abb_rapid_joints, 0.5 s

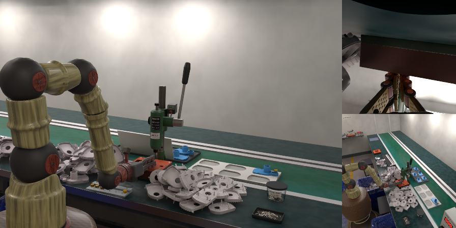R joints -1 -8 90 81 7 -71 168, 671 -15 74, 100 -9 -3, 8 98 -17, 1. Torso joints 72. Base. Camera -725 -763 596, 89 42 -20, 43 -90 3
MoveAbsJ [-1.2,-8.0,89.7,80.5,6.5,-70.9,168.5], vmax, fine, tool0;
g_MoveTo 0.9;
Set_torso [71.6];
Set_base [0.0,0.0,0.0];

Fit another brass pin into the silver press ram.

MoveAbsJ [-1.2,-5.6,89.0,79.2,6.4,-71.2,168.6], vmax, fine, tool0;
g_MoveTo 0.5;
Set_torso [74.0];
Set_base [0.2,0.1,0.0];
